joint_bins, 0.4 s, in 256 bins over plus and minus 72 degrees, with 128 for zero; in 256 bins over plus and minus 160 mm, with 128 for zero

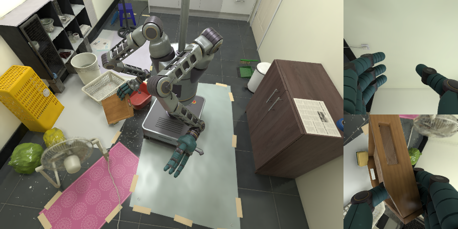R joints 75 105 -34 101 -29 -114 -12, 95 -570 387, 70 -53 -47, 50 -10 86, 6, tips 0 -20 232, 37 14 235, 0 15 234, -37 15 234. L joints -21 99 -48 117 11 -112 -146, 745 206 746, 98 -21 1, -1 1 100, 84, tips 0 57 232, 37 -55 235, 0 -55 235, -37 -55 235. Torso joints 9. Camera 1103 293 1772, -57 -17 -81, -33 94 3

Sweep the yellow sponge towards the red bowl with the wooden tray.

147 126 128 121 103 131 115 0 128 128 128 128 128 128 128 128 128 128 128 128 128 128 128 128 128 128 128 107 128 128 128 128 128 128 128 128 128 128 128 128 128
